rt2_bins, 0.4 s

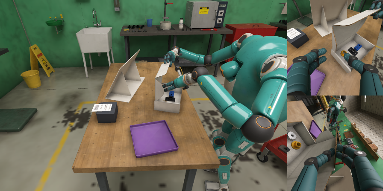R 532 -101 1053, 14 99 -7, 30 3 95, 0, tips 0 -7 145, 12 9 146, -12 6 147. L 478 183 1028, 58 -53 -62, -67 -74 0, 44, tips 0 31 145, 12 -30 147, -12 -30 147. Base. Camera 415 1014 1495, 21 -81 -54, -97 -24 -2

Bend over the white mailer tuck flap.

0 128 128 118 120 72 133 255 128 128 128 128 128 128 128 128 128 128 128 128 128 128 128 165 128 128 128 128 128 128 128 128 128 128 128 128
